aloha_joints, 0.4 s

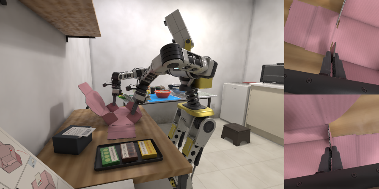R joints 79 31 -84 82 74 -84 52, 538 -152 929, 15 -1 -99, -1 -100 1, 5. L joints 103 27 -119 115 67 -65 95, 436 83 929, 38 0 -93, -1 -100 -1, 6. Torso joints 436. Base. Camera 574 879 1202, -24 -95 -20, -97 24 0
[1.805, 0.465, -2.071, 2.015, 1.174, -1.136, 1.658, 0.06, 1.378, 0.546, -1.461, 1.436, 1.284, -1.469, 0.903, 0.04, 0.436, 0.000, 0.000, 0.000]

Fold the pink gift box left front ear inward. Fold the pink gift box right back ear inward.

[1.735, 0.434, -2.071, 1.843, 1.252, -1.079, 1.531, 0.04, 1.326, 0.577, -1.480, 1.521, 1.260, -1.444, 0.946, 0.04, 0.434, 0.000, 0.000, 0.000]
